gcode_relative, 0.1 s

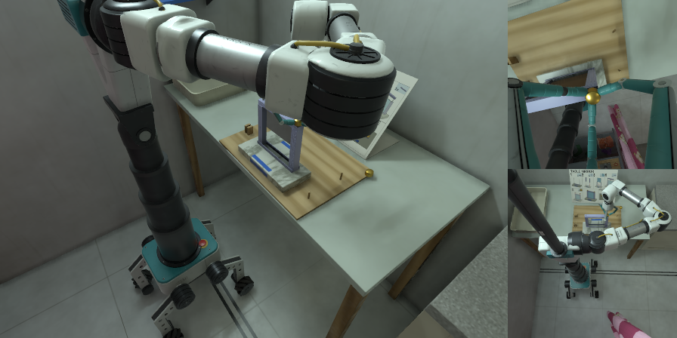R 368 -297 1038, 1 -1 -100, -74 -67 0, 20, tips 0 -15 166, 15 8 168, -15 8 167. Base. Camera -144 -768 1530, 43 58 -69, 79 -61 -2

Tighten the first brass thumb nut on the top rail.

G91 G1 X0.0 Y0.0 Z0.0 A0.2 B0.1 C-13.1 S5.7
